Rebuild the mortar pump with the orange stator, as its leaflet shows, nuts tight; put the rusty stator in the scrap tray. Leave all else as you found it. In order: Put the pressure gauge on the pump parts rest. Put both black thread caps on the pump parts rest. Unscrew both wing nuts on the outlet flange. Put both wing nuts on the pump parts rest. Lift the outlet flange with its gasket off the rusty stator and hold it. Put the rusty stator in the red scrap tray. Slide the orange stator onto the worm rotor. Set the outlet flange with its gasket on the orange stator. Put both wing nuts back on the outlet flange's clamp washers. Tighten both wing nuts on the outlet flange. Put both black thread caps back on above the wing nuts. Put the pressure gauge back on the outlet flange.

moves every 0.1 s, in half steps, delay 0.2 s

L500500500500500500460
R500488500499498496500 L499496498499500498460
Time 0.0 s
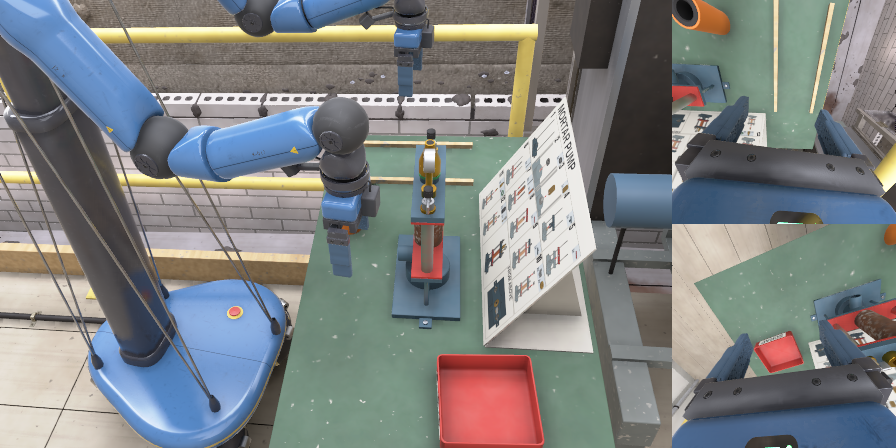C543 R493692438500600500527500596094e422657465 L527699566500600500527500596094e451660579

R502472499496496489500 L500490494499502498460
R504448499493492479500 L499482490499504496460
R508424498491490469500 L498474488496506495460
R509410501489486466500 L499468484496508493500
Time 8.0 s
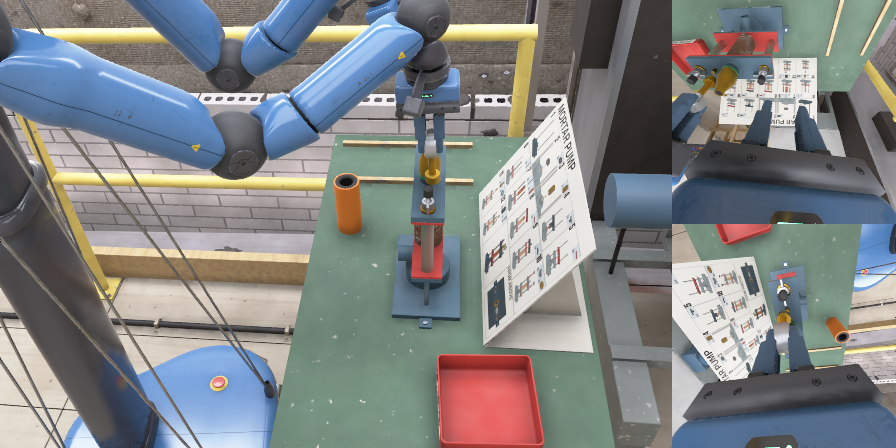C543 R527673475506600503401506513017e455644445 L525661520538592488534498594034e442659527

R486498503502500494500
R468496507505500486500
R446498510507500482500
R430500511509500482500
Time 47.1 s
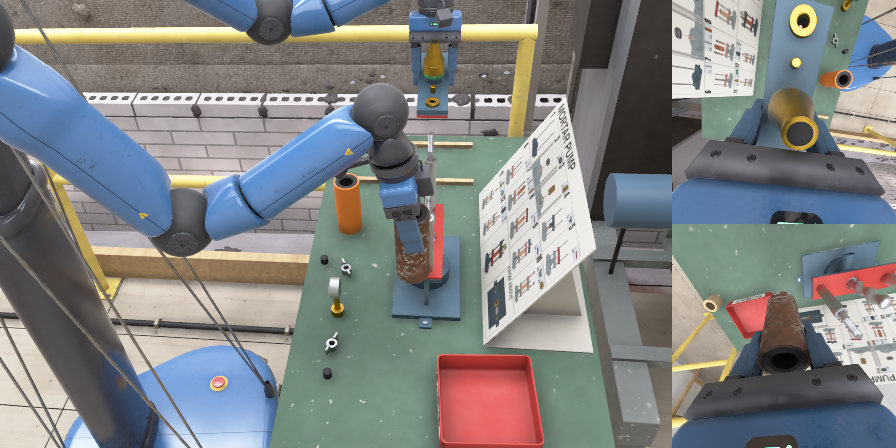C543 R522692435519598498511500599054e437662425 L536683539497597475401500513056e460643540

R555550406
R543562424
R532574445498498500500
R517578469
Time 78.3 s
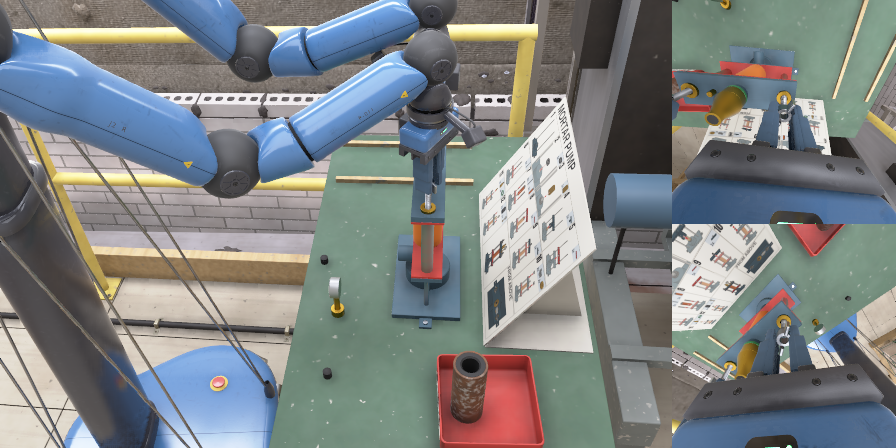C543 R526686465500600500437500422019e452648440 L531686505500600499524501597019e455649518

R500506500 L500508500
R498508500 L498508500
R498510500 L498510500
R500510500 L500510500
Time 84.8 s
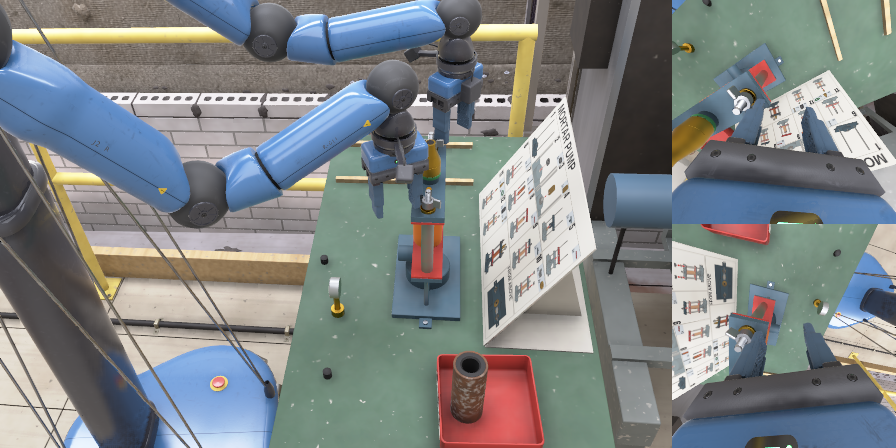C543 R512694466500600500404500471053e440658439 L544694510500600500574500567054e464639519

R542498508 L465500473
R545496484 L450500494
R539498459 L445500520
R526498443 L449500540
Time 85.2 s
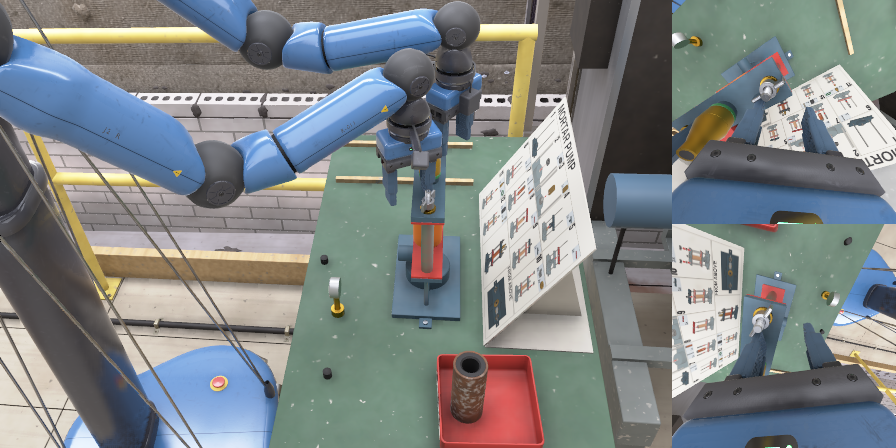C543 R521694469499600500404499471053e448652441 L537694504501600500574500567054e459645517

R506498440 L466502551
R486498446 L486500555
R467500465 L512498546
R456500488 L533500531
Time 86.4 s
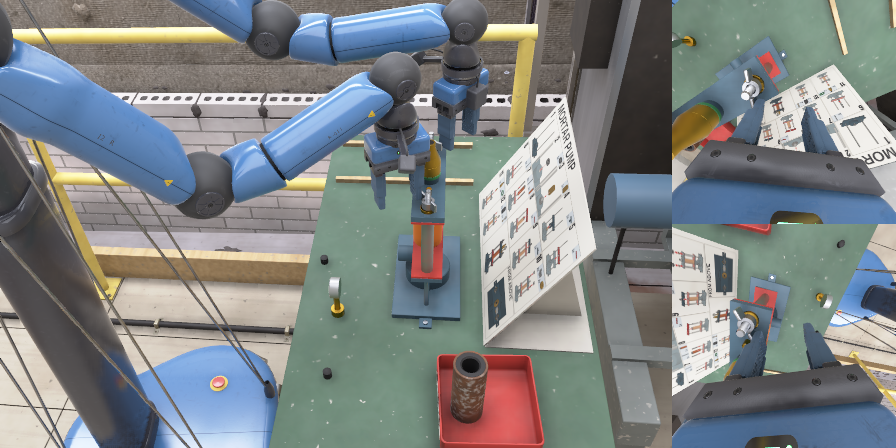C543 R516694470500600500404500471053e443655441 L542694504500600500574500567053e464640517

R541498462 L446500514
R530498449 L449500534
R512498452 L463502539
R499498464 L483500533
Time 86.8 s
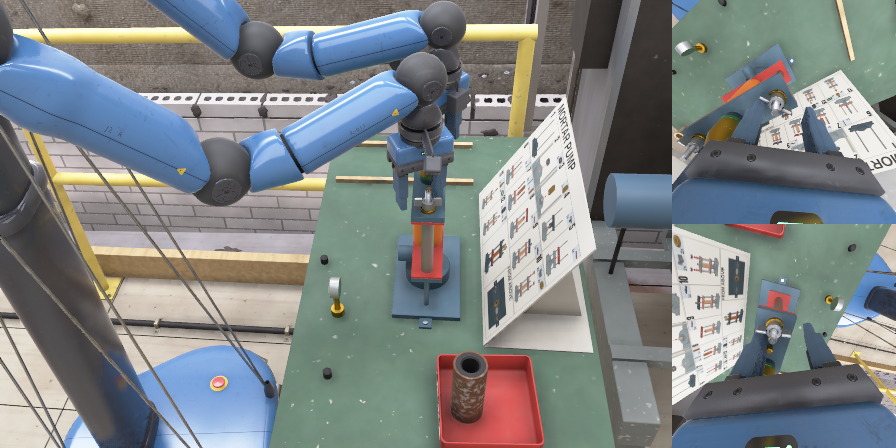C543 R524694464500600500404500471053e449651439 L533694507501600499574500567054e454650519

R495500482 L495498518
R496500494
hold
hold
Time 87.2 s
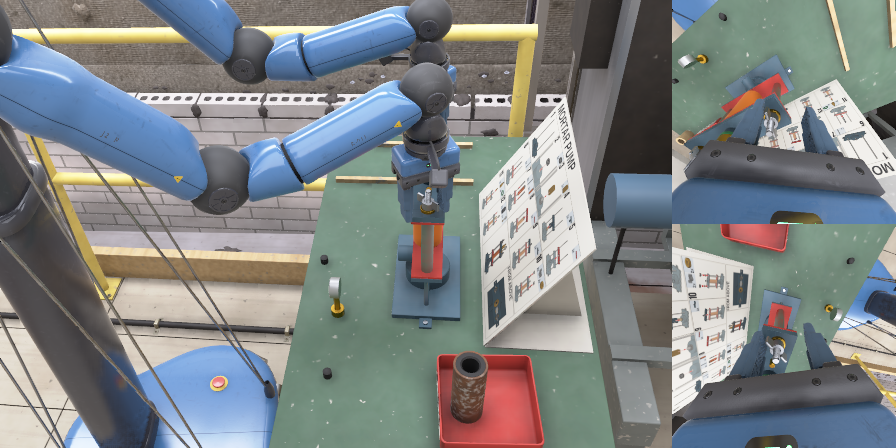C543 R524694459500600500404500471054e448652437 L530694511500600499574500567054e452652521

R507500522 L503500476
R514500542500500502460 L504498456502500500460
R511498534500500500460 L503498466502500500460
R504498512500500500460 L502500488500500500460
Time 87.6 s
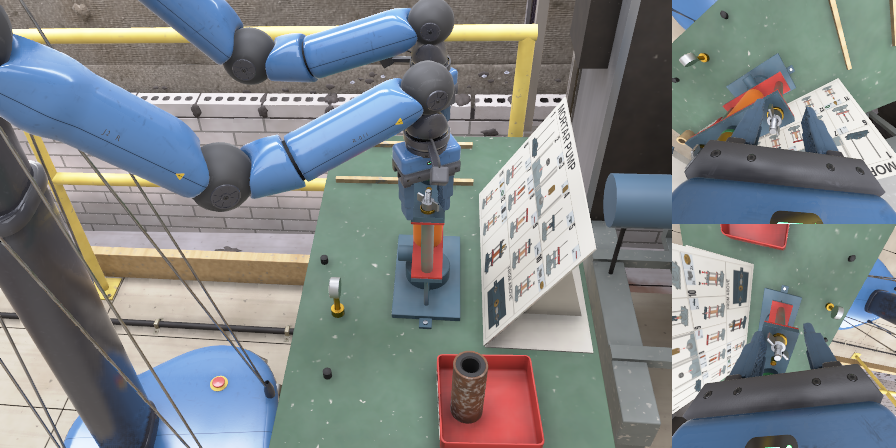C543 R525694464500600500404500471054e451650439 L531694506500600500574500567054e453651519

R500498502
L498498500500500500465
R498500500500500500468
hold
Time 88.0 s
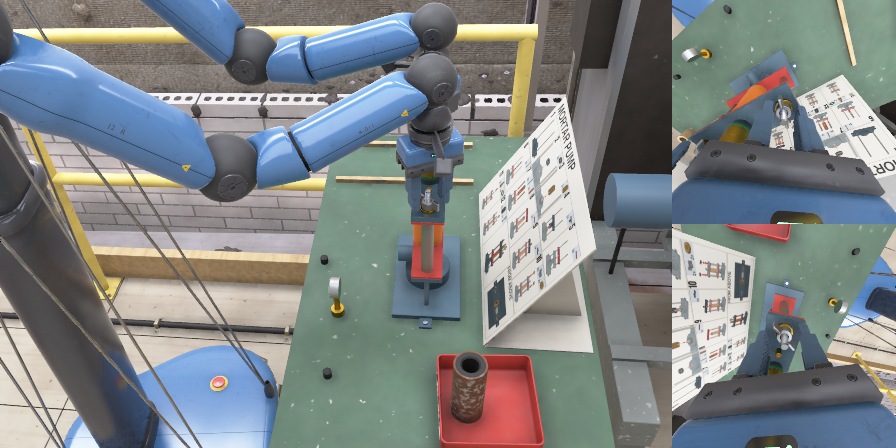C543 R526694465500600500404500471028e451649440 L531694505500600500574500567019e454650518

hold
R500500500500506500500 L500498502500504500500
R500500500500534500500 L500498502500532500500
R500500500500564500500 L500498502500564500500
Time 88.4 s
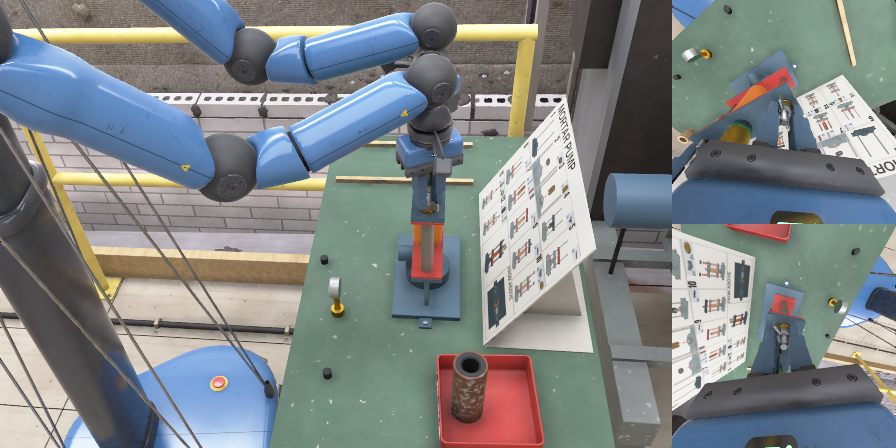C543 R526694465500600500404500473019e451649440 L531694505500600500575500566019e454650518

R500500500500578500500 L500498502500578500500
R500500500500580500500 L500498502500580500500
R500500500500580500500 L500498502500582500500
R500500500500578500500 L500498502500580500500
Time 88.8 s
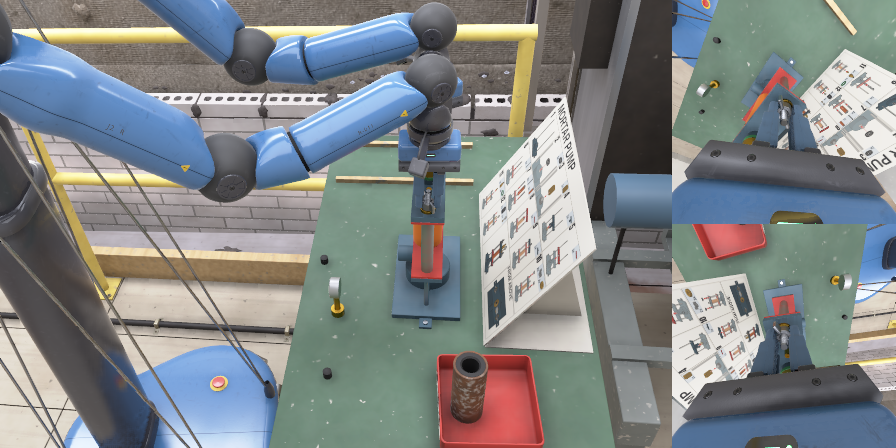C543 R526694465500600500405500532019e451649440 L531694505500600500599500512019e454650518

R500500500500564500500 L500498502500564500500
R500500500500548500500 L500498502500550500500
R500500500500542500500 L500498502500544500500
R500500500500542500500 L500498502500542500500
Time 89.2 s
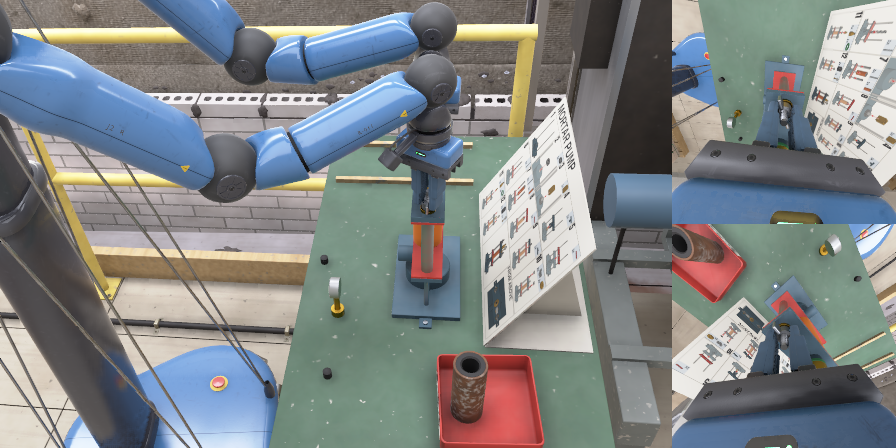C543 R526694465500600501427500568019e451649440 L531694505500600500595500469019e454650518

R500500500498542500500 L500498502500542500500
R500500500498542500500 L500498502500542500500
R500500500500528500500 L500498502500528500500
R500500500500514500500 L500498500500514500500
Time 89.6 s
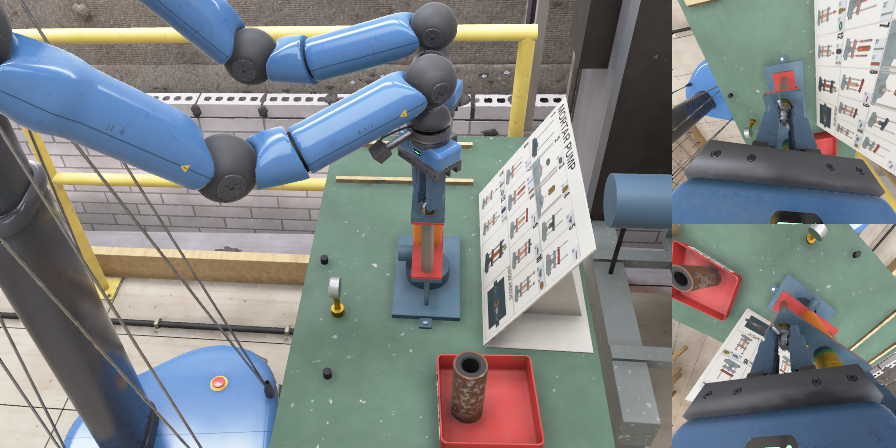C543 R526694465500600500445500584019e451649440 L531694505500600500585500448019e454650518

hold
hold
hold
hold
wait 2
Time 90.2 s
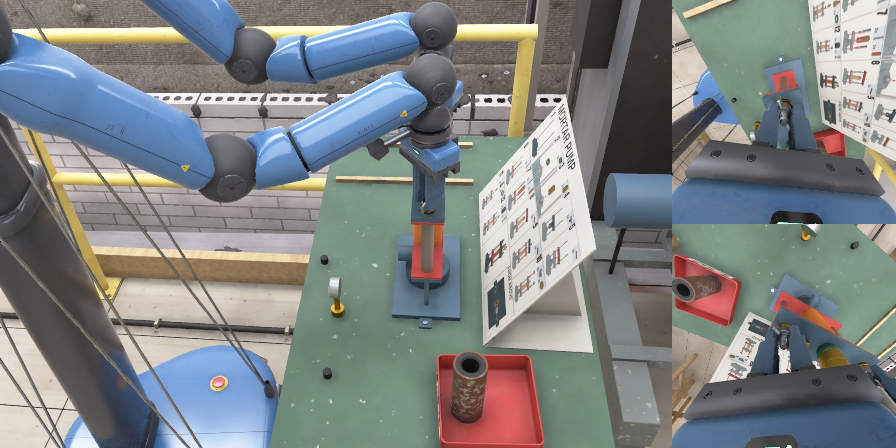C543 R526694465500600500448500586019e451649440 L531694505500600500583500445019e454650518

L500498500500520500500
L500498500500532500500
L500498500500538500500
L500498500500538500500
L500498500500526498500
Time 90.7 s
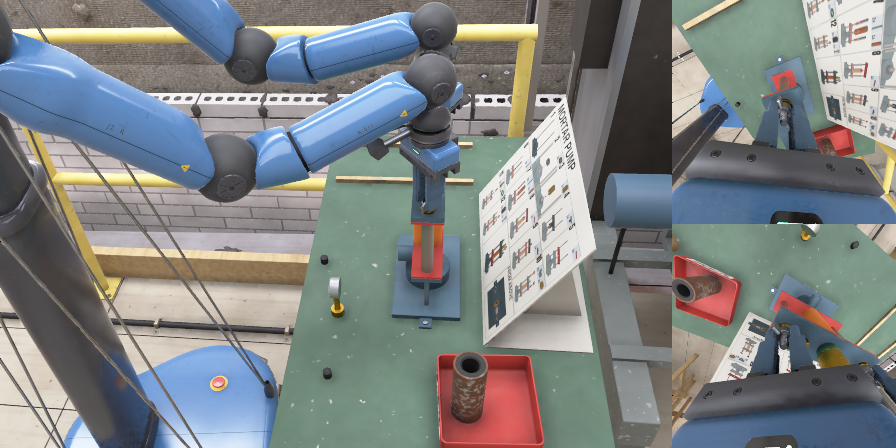C543 R526694465500600500449500586019e451649440 L531694505500600500574500433019e454650518

hold
L500498500500510500500
hold
R500500500500504500500 L500498500500508500500
R500500500500498500500 L500498500500502500500
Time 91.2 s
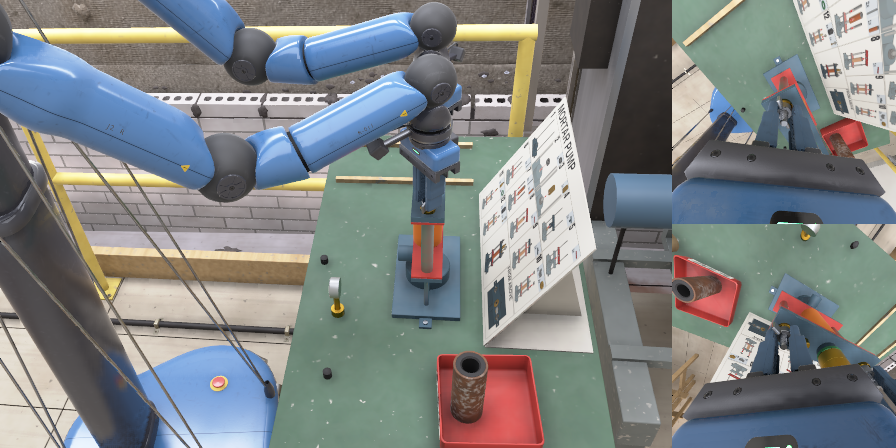C543 R526694465500600500449500586019e451649440 L531694505500600500569500427020e454650518

R500500500500492500523 L500498500500496500523
hold
hold
hold
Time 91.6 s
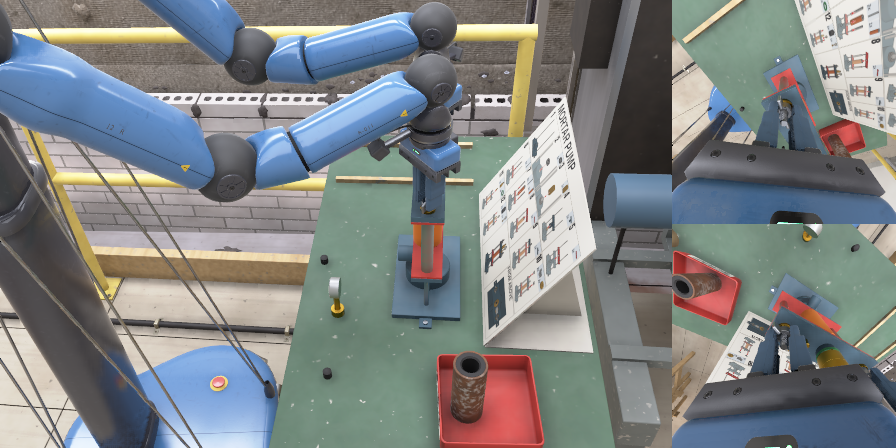C543 R526694465500600500445500584019e451649440 L531694505500600500571500429019e454650518

hold
hold
R498498500 L498498500
R498488500 L498490500
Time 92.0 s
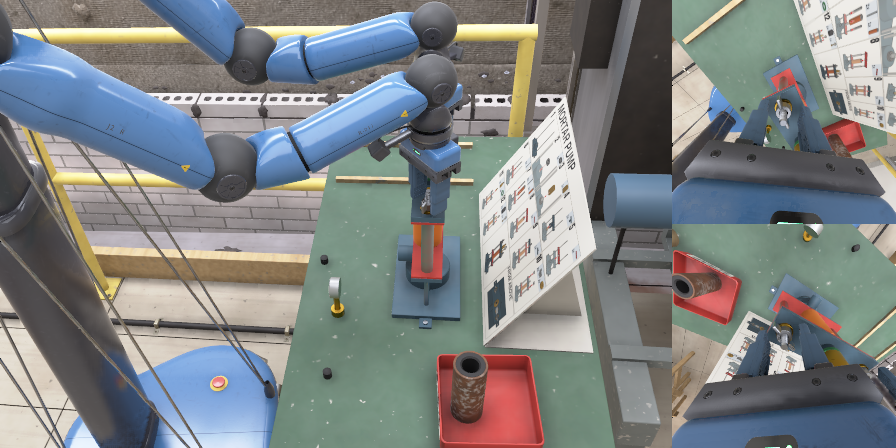C543 R526694465500600500446500584042e451649440 L531694505500600500570500429043e454650518

R498478500 L500478500
R500468500 L500468500
R498464500500500500492 L498464500500498500492
R492464494 L490466502500494498500
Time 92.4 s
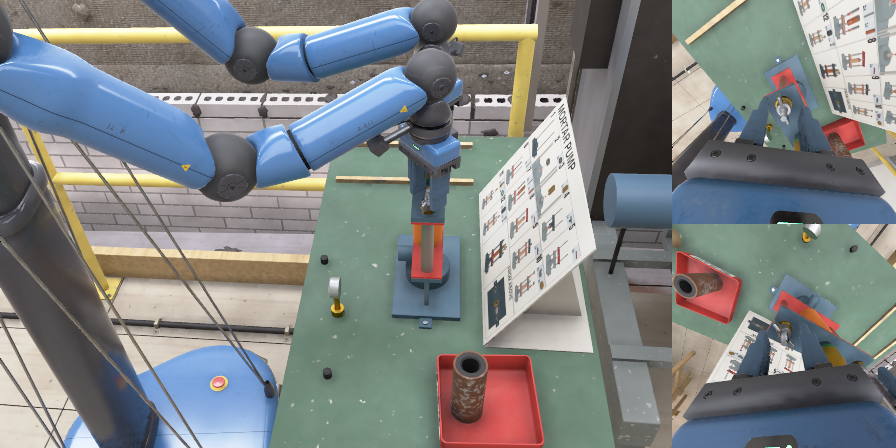C543 R526690465500600500446500584042e452649440 L531690505500600500570500428043e454650518

R481470487500500498500 L480470503500490496500
R465484475504502488500 L462482505498480488500
R449494464507504480500 L442492506495470480500
R428500449507506478500 L420504507493462482500
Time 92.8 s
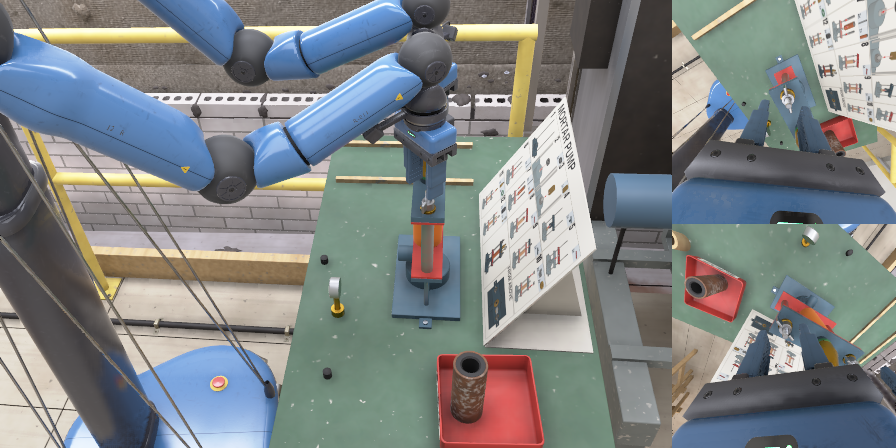C543 R521684461506600502447501584034e448653438 L525684506507600499578494437035e450653519

R414504441505506480500 L410516505492456488500
R414526441502506490500 L414540503494448500500
R422550445498506504500 L424566499494440512500
R438580452495508520500 L438590494497438522500
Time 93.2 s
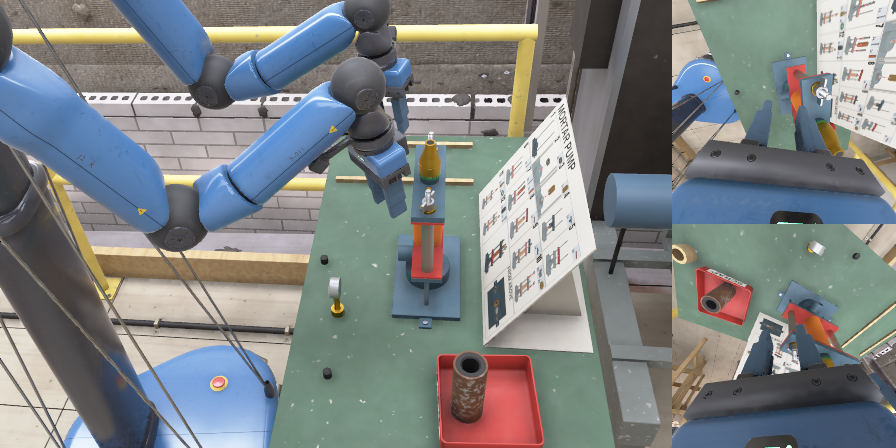C543 R502687449518598505451505587034e426666429 L507690507513599498594487470035e430665521

R448602460493508530500 L446606490501438526500
R457614466495508524500 L450612488501438518500
R461618467496508512500 L450612488500438506500
R461618467498508504500 L445610486500440500500
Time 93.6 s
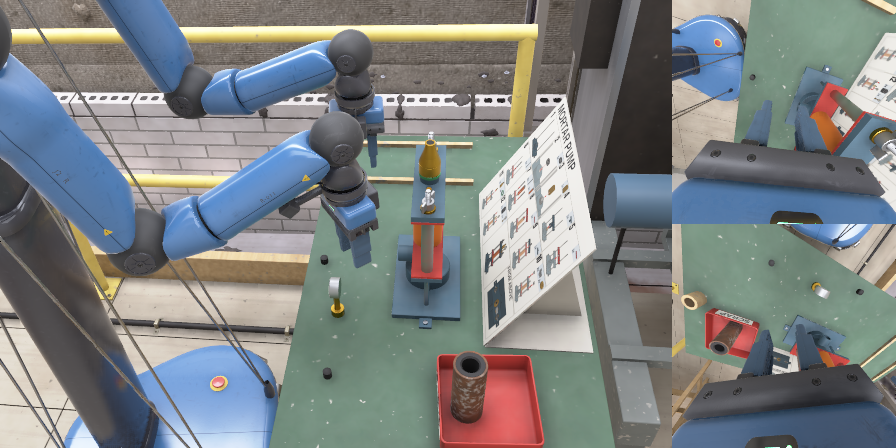C543 R493707441502600501455500589034e416670425 L496710505500600500599500511035e420669522

R459616467500508500500 L445610486500440498500
R461616469500506498500 L447610486500440498500
R465616471500506500500 L452608488498442500500
R473604473500506500500 L460594489498448500500
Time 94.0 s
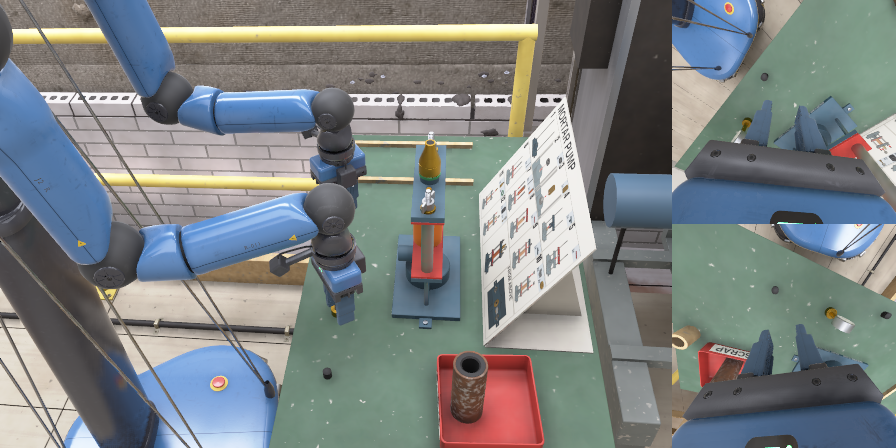C543 R484733434500600500460500592034e405672422 L485735502500600501584500554035e408672524

R477586479500506498500 L468578491500456500500
R483558485 L476554493500470500500
R486536491 L484534495500482498500
R492518494500502500500 L492516498500490498500
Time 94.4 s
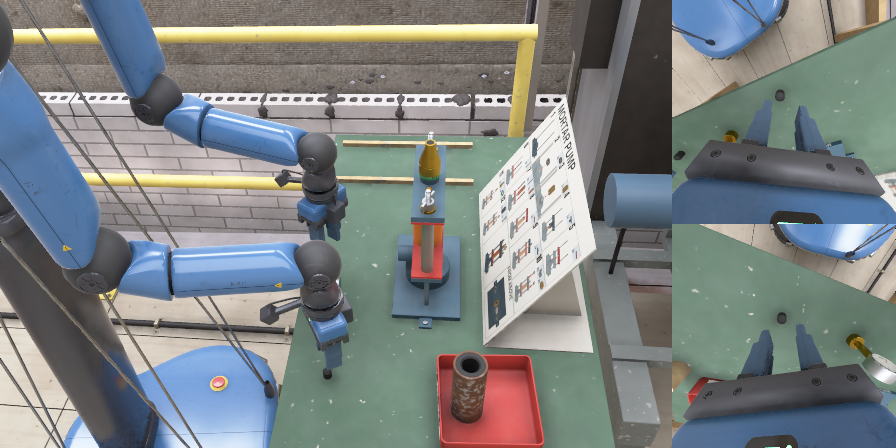C543 R479753429500600500464500593034e402673421 L477753499499600500561500579035e404673525

hold
hold
hold
hold
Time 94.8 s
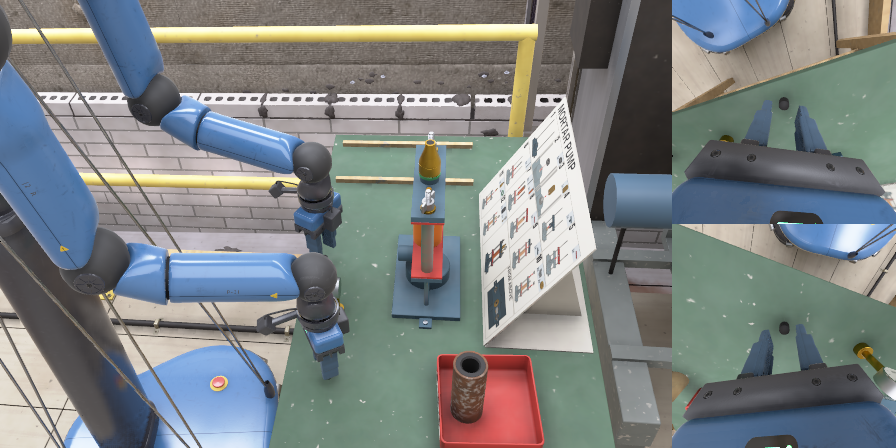C543 R478754429500600500464500593034e402673421 L476754499500600500559500581035e404673525

R500516500 L500516500
R498532502 L498532500
R500532502 L500532500
R502524500 L500524500
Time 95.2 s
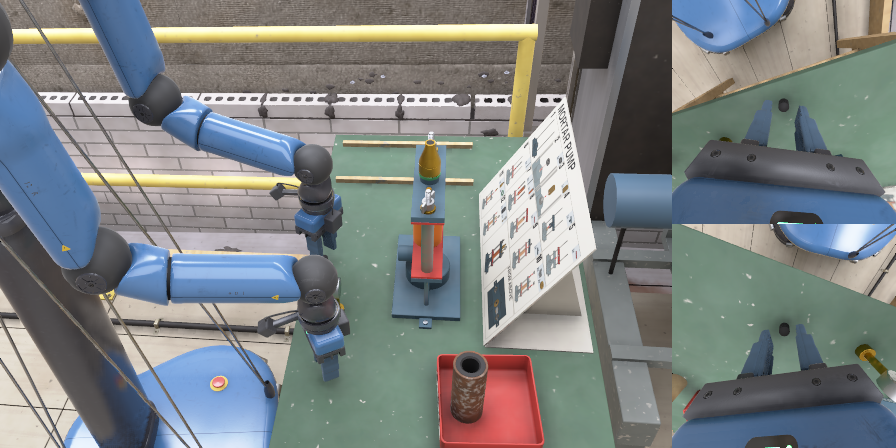C543 R478758429500600500464500593034e403673421 L476758499500600500559500581035e405673524

R502514500 L500514500
hold
hold
R498498500500500500473 L498500500500500500473
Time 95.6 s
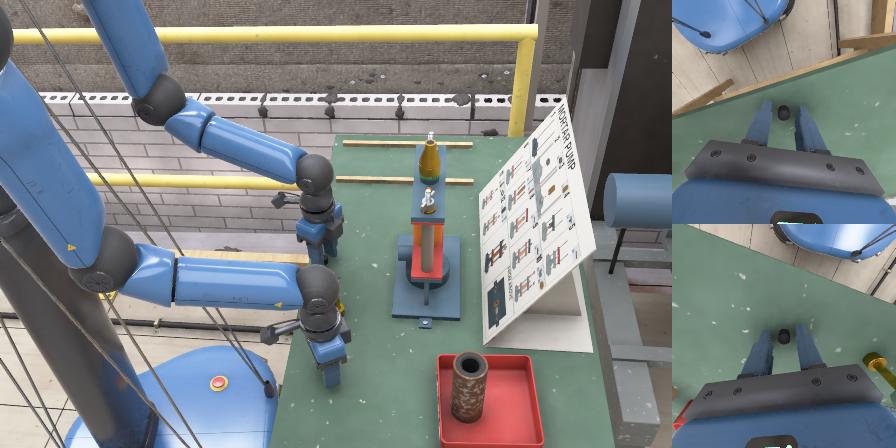C543 R478762429500600500464500593034e404673421 L476761499500600500559500581035e406672524

hold
hold
hold
hold
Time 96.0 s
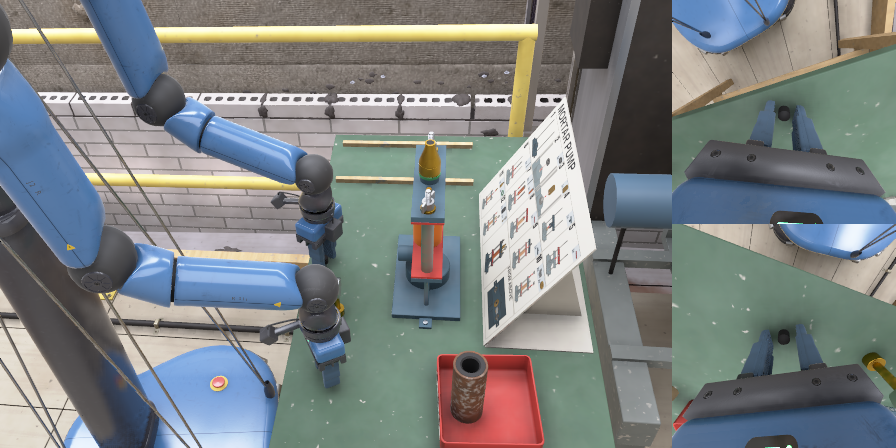C543 R478761429500600500464500593024e404673421 L476762499500600500559500581015e406672524

L500498500
hold
hold
L500500500
hold
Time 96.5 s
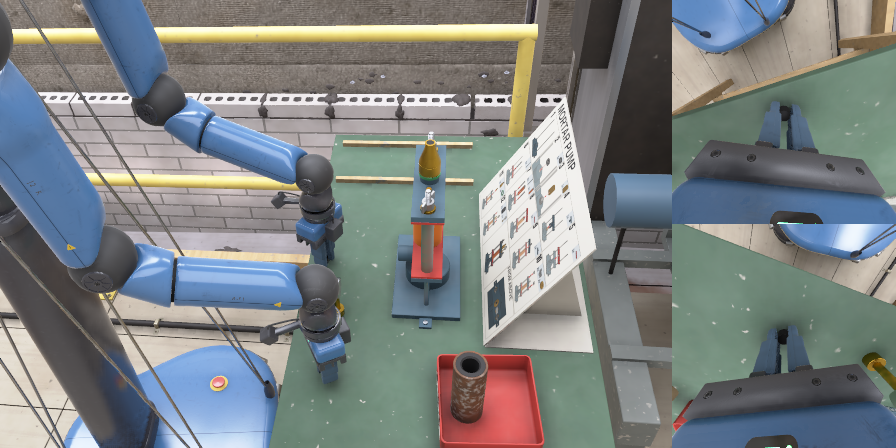C543 R478761429500600500464500593015e404673421 L476761499500600500559500581015e406672524

hold
R500492500 L500492500
R500482500 L500482500
R502468502 L502468502
R506454506 L506458502
R512438512 L516446503
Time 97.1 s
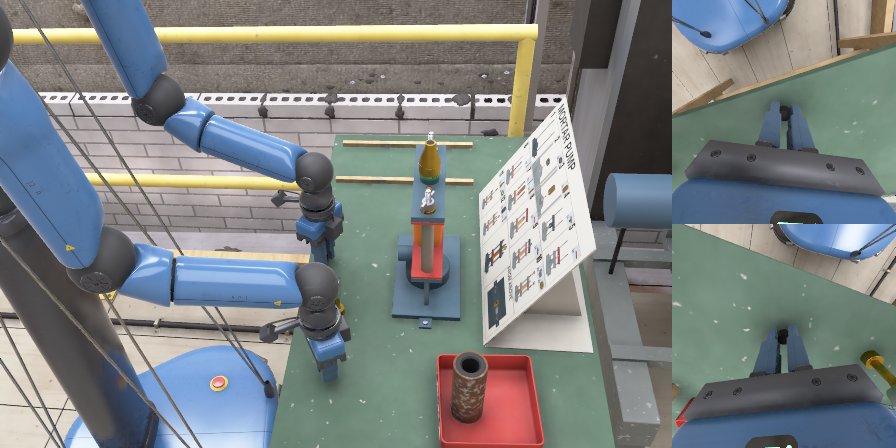C543 R478759429500600500464500593015e403673421 L476759499500600500559500581015e405673524

R519426517 L526434507
R527412521 L534420509
R531400525 L538410511
R533388527 L542400512
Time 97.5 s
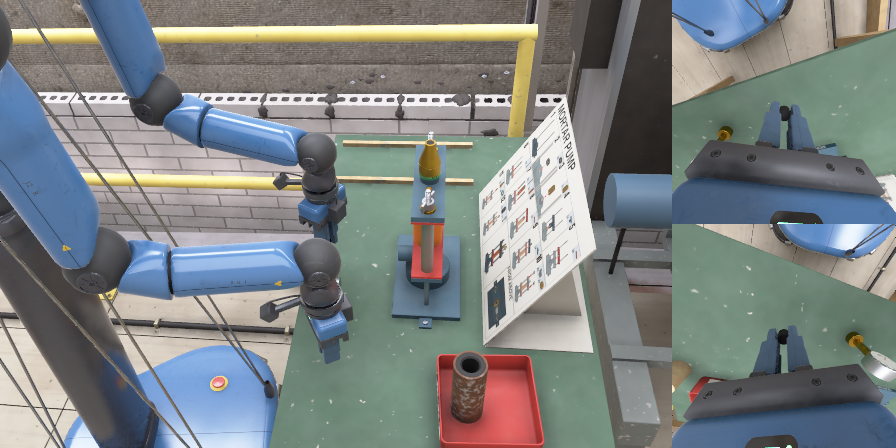C543 R482742432500600500464500593015e403673422 L481743501500600500559500581015e406672524

R533382529 L544392512
R533380531 L544390512
R533380531500500500500 L546390512
R535386529502498490500 L548390510500500498500
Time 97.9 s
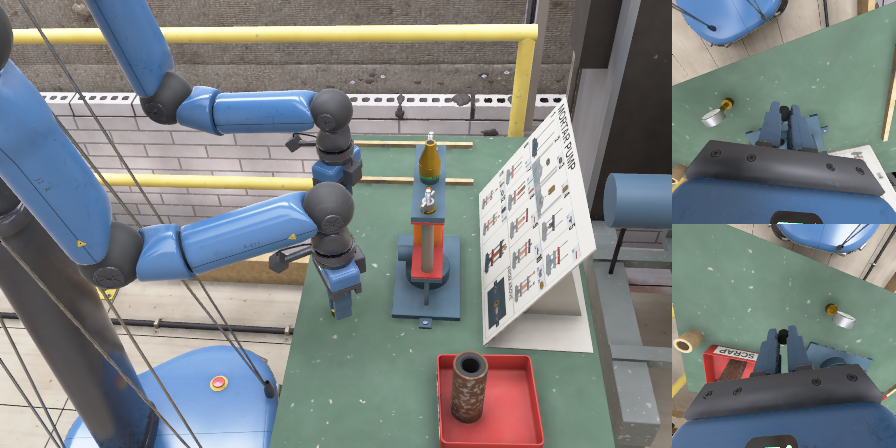C543 R488719438500600500465500593015e412671424 L490723503500600500559500581015e414671523

R537394529505500480500 L546394510498500494500
R537408527507500476500 L544406510497500484500
R537422527507500478500 L542416508497500478500
R541438531505500484500 L544428504497500480500
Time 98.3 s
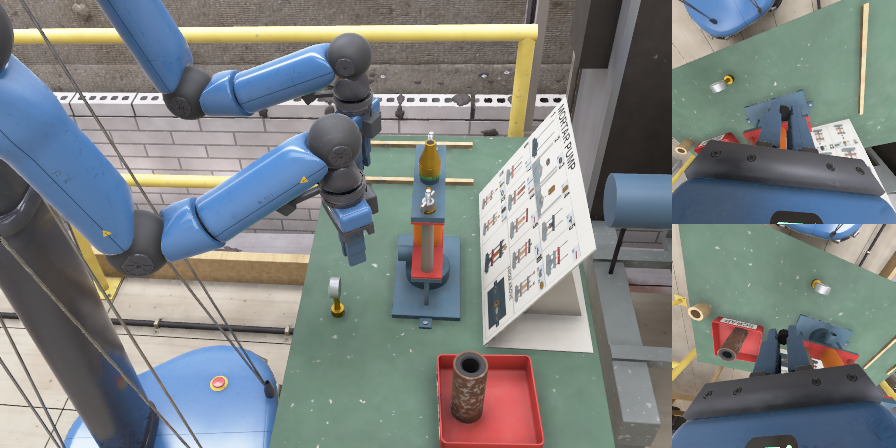C543 R496695444511599503464501593015e419669426 L500700506504600499559499581015e425668522

R549454536504500490500 L548442502497500484500
R558472540502500500500 L558458500
R564486544498500508500 L564474498500500500500
R566498546497500514500 L566488496502500508500
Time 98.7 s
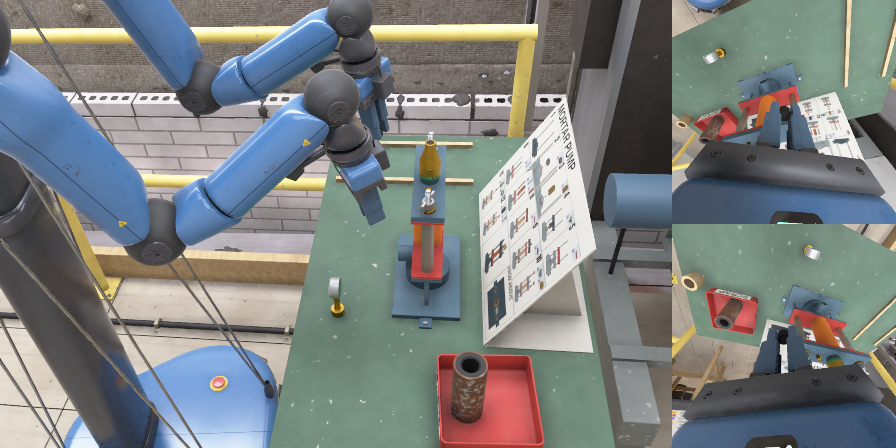C543 R506683451521598506464502593015e429665430 L510685507518598497558492581015e433664521

R564506544495500520500 L564498496503500514500
R553506538495500522500 L556502494503500518500
R541504531495500520500 L544504494503500518500
R527502521496500512500 L532502495503500514500
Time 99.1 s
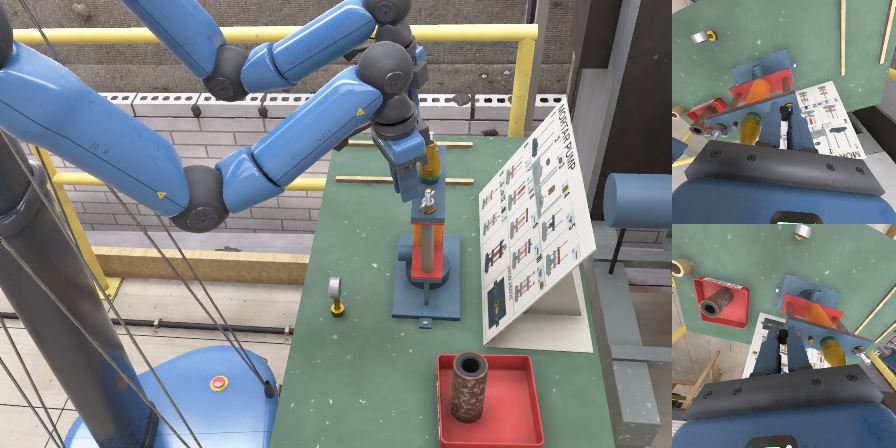C543 R520683461508600503464500593015e447653438 L524683506510600498559496581015e448655519

R519500513 L520500497502500508500
R508500508 L508498498
L500498498500500500500
R498498500
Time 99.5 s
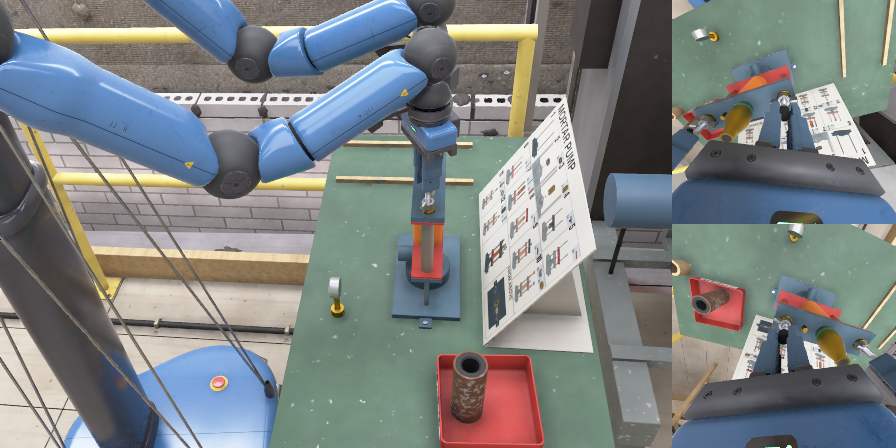C543 R526684465500600500464500593015e453647441 L531684505500600500559500581015e456648518

hold
hold
hold
L500500500
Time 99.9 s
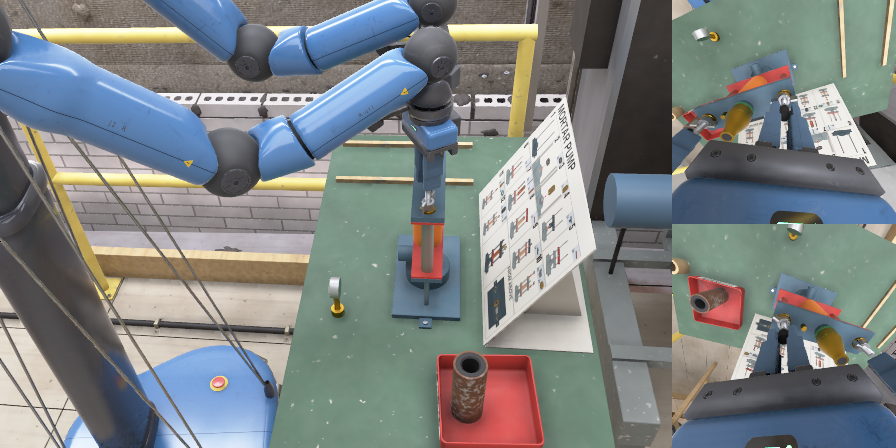C543 R526684465500600501464500593015e453647440 L531684505500600500559500581015e455648518

L500500500
L500500500
hold
hold
R500508500 L500508500
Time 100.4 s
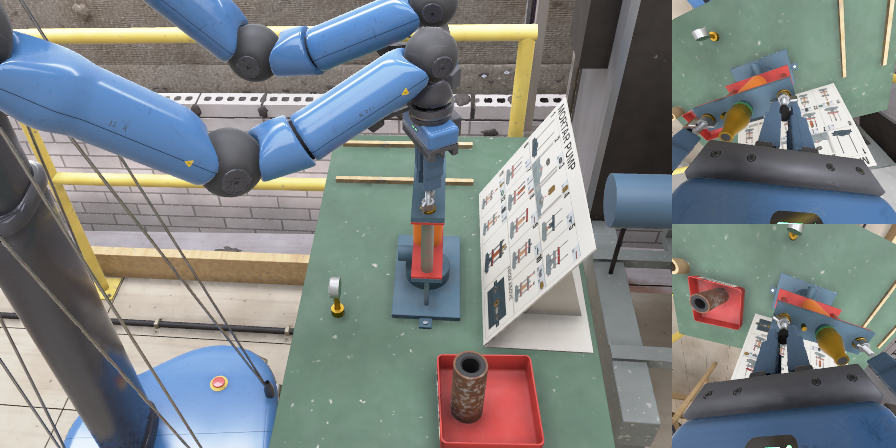C543 R526684465500600501464500593015e453647440 L531684505500600500559500581015e456648518

R500516500 L500516500
R500522500 L498522500
R500524500 L498524500
R498524500 L500524500
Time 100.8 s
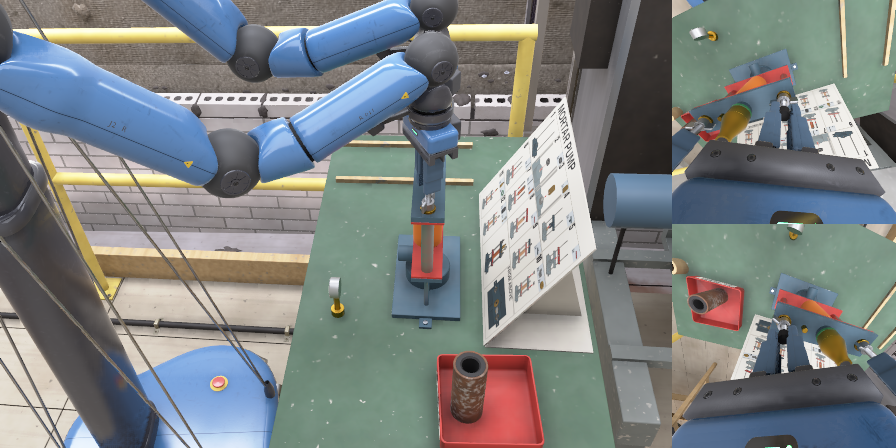C543 R526687465500600500464500593015e452648440 L531687505500600500559500581015e455649518

R498520500 L500520500
R500508500 L500508500
R500500500 L500500500
hold
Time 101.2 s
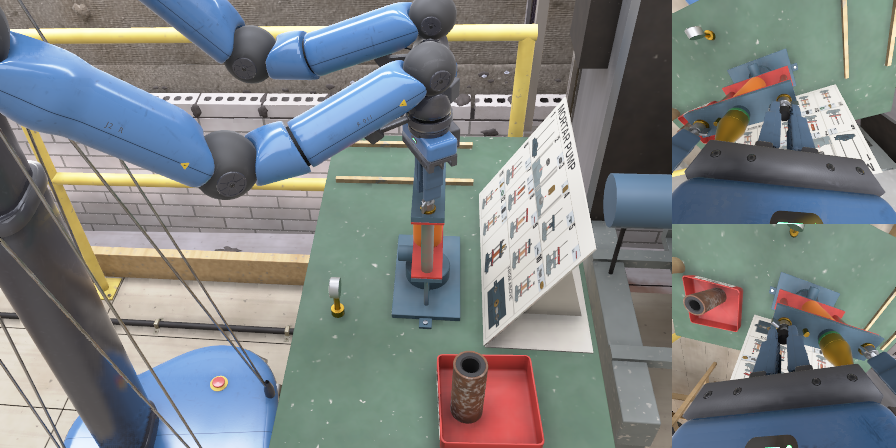C543 R526689465501600500465500593015e452648440 L531689505501600500559500581015e454649518

hold
hold
hold
hold
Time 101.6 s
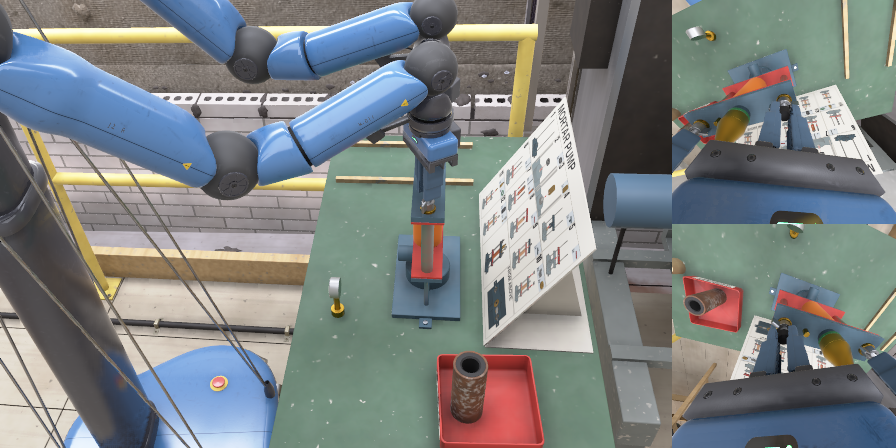C543 R526689465500600500465500593015e452649440 L531689505500600500559500581015e454650518

hold
R500498500500500500519 L500498500500500500519
hold
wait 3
R498500500 L498500500
